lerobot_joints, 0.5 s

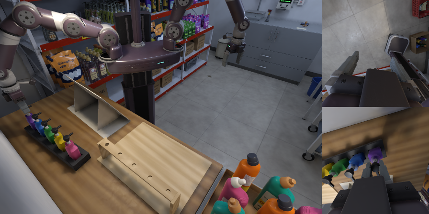R joints 84 65 -7 87 0 35 -22, 109 -667 173, 0 0 -100, -89 -46 0, 24. L joints 60 15 28 102 0 35 -60, 238 498 295, 0 0 -100, 0 -100 0, 94. Torso joints 909. Base. Camera 1009 -269 762, -72 29 -64, 37 93 1
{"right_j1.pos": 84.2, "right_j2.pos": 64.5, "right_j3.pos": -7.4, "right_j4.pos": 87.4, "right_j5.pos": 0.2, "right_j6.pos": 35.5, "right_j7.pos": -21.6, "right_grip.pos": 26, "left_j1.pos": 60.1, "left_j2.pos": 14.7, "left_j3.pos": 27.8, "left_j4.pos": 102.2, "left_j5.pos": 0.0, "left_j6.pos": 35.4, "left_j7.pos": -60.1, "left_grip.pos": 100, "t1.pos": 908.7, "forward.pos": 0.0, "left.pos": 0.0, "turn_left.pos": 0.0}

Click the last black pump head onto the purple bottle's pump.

{"right_j1.pos": 84.1, "right_j2.pos": 65.6, "right_j3.pos": -7.4, "right_j4.pos": 86.3, "right_j5.pos": -0.2, "right_j6.pos": 36.0, "right_j7.pos": -21.2, "right_grip.pos": 0, "left_j1.pos": 60.0, "left_j2.pos": 14.5, "left_j3.pos": 27.8, "left_j4.pos": 102.4, "left_j5.pos": 0.0, "left_j6.pos": 35.4, "left_j7.pos": -60.0, "left_grip.pos": 100, "t1.pos": 908.5, "forward.pos": -0.1, "left.pos": -0.1, "turn_left.pos": 0.0}
